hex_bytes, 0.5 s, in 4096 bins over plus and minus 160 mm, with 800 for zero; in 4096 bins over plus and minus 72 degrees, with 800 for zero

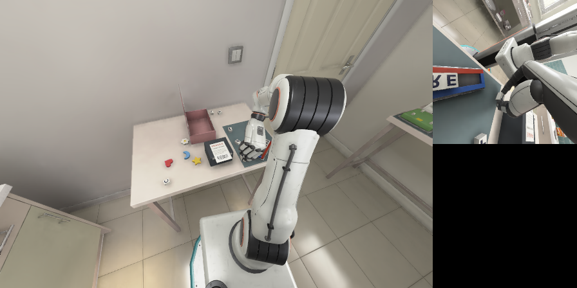R 140 600 432, -43 90 -7, 15 0 -99, 8, tips 22 44 176, 23 85 178, 10 62 92, -14 58 82, -30 58 74. Base. Camera 633, 0 76 65, 100 0 0

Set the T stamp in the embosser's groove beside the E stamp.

95577768C76280269CFFF8008008008008008007F581E7E48048167EB7F78107F4800800800
